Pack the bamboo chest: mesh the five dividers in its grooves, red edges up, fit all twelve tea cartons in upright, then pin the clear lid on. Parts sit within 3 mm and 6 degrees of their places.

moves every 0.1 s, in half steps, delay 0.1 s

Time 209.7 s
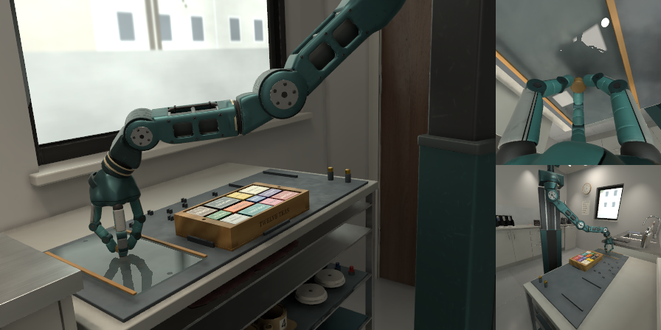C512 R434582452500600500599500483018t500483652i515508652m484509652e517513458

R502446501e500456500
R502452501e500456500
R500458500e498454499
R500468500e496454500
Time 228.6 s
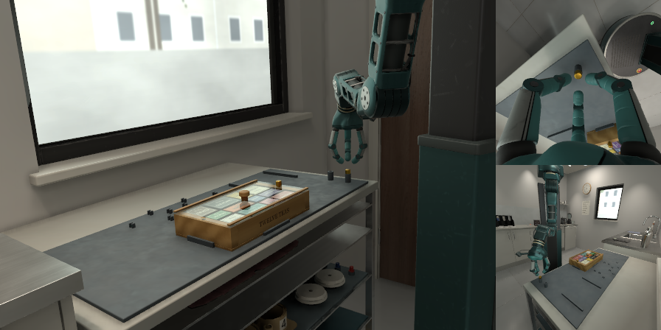C512 R577574574500600500476500403027t500478653i519511653m481511652e578521491

R500538500
R501532498
R500520500t500503500i497498500m502499500
R500510500t500505500i495497500m504498500
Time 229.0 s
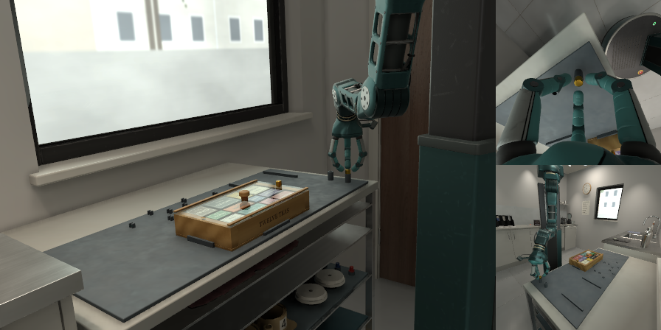C512 R576581574501600500476500403027t500478653i519511653m481511652e577521491

R500506500t500505500
Rt500505500i495497500m504497500
Rt500505500i495497500m504497500
Rt500505500i495497500m504497500
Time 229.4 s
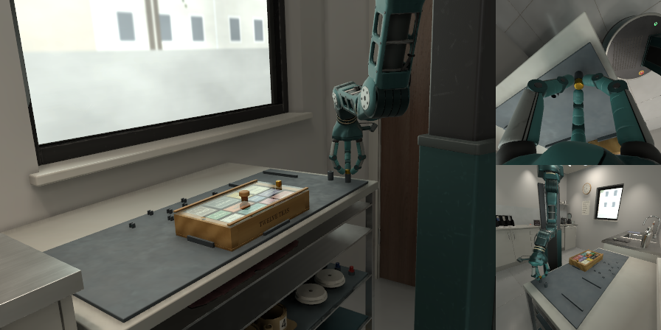C512 R577582574501600500476500403017t500484653i514508653m484509653e577521491

Rt500503500i497498500m505497500
Rt500504498i494497497m505497497
Rt500509495i487493492m512493493
R500500500t500511494i485491490m514492491
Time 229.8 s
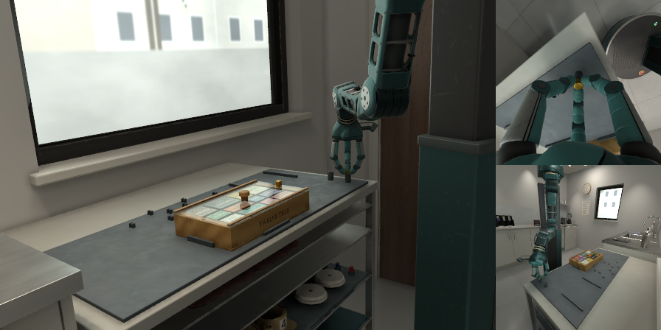C512 R577582574501600500476500403012t500486653i512507653m487508653e577521491

R500494500i486492491
R500484500
R500462500
R496440498
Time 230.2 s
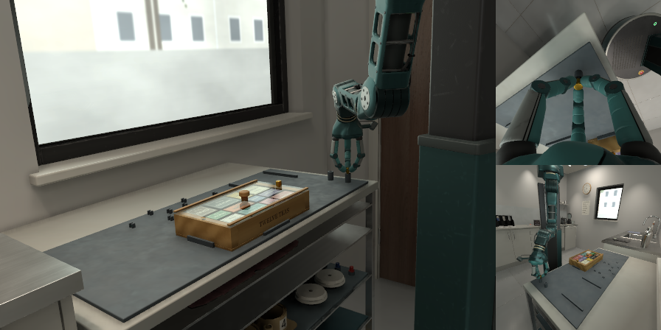C512 R577580574501600500476500403010t500487652i511506653m488507652e577522491

R489424491
R477422478500496500500t500511494i486492491
R455436455500492500500t500512493i484491490m515491490
R431458434499490502500t500513493i482490489m517490489
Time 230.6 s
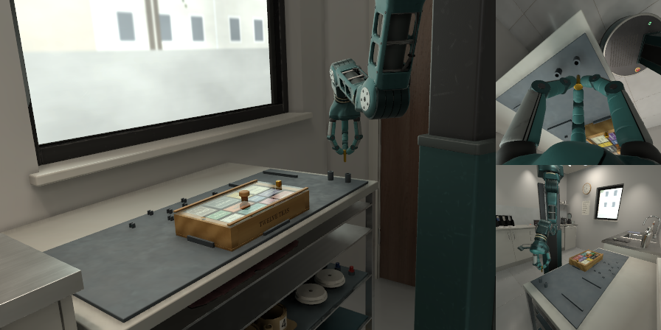C512 R573565571501600501478501403010t500487652i511506652m488507652e577522490

R416480415497488501500t500514492i481489488m518489488
R404494408498486499500
R401500404498486499500
R401502404497486501500
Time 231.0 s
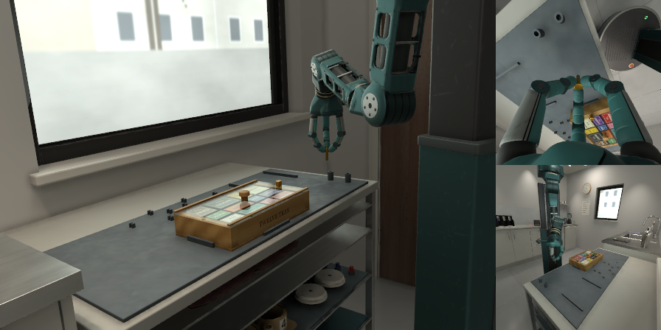C512 R555560553501600501487501401009t500488652i511506652m488507652e575524479

R401502404499486502500
R399502403499486502500
R400502402497486501500
R399502403497484501500
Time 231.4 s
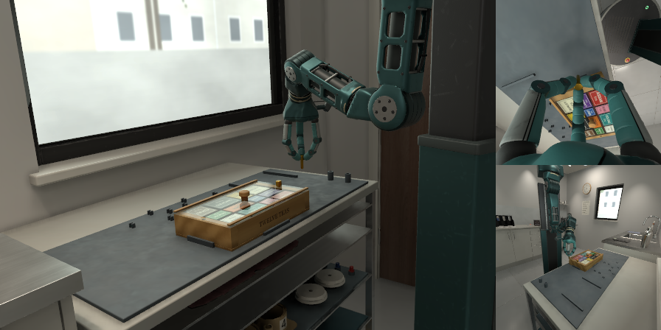C512 R534560532501600501497501400009t500488652i511506652m488507652e577525470

R399502403497484501500
R399502403497486501500
R399500403497486501500
R399500403499486502500
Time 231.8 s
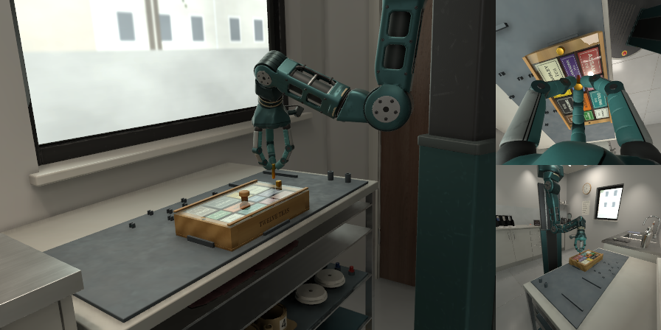C512 R513561512501600501508501400009t500488652i511506652m488507652e573525470

R399502403499486502500
R399502403497486501500
R399500403497484501500
R402504407497484501500
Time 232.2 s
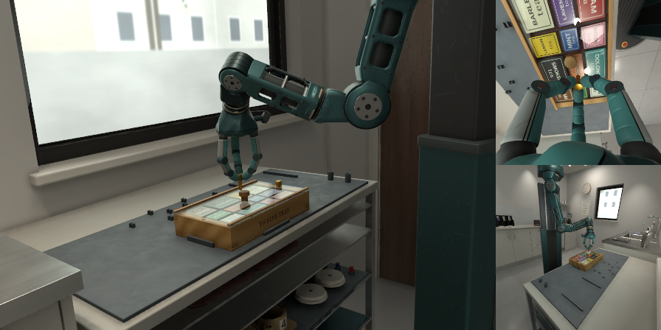C512 R492561491501600501518501402009t500488652i511506652m488507652e560523469

R415516417497488501500
R431528434499490502500
R456528458
R477522478499496502500
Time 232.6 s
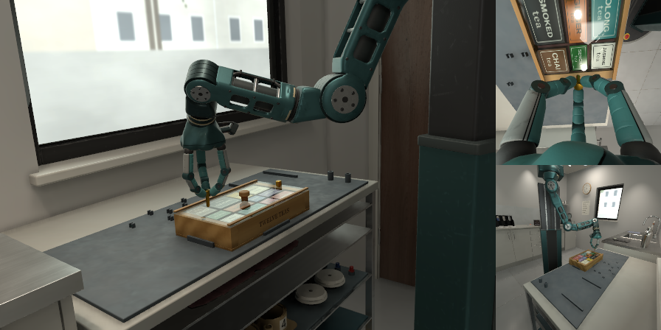C512 R476565475501600501527500404009t500488652i511506652m488507652e546518464

R493512492
hold
hold
hold
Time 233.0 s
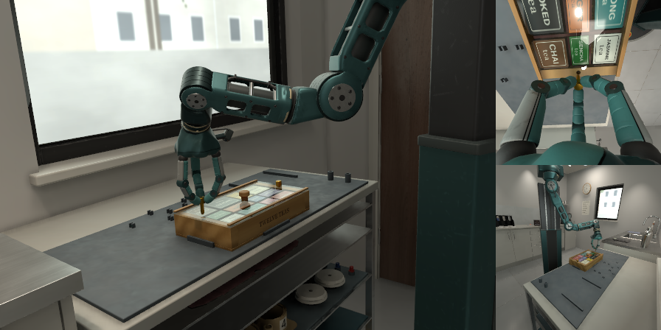C512 R474567473500600500528500404009t500488652i511506652m488507652e544517463

hold
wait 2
R500502500498500499500
R500504500
R499504502499502497500
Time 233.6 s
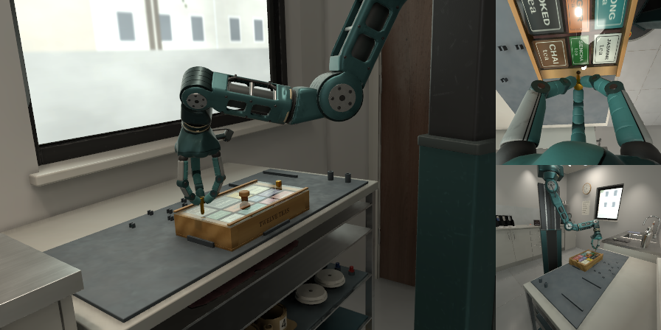C512 R474567473500600500528500404009t500488652i511506652m488507652e544517463

R499506502
R500506500500500500500
R500508500
R500508500
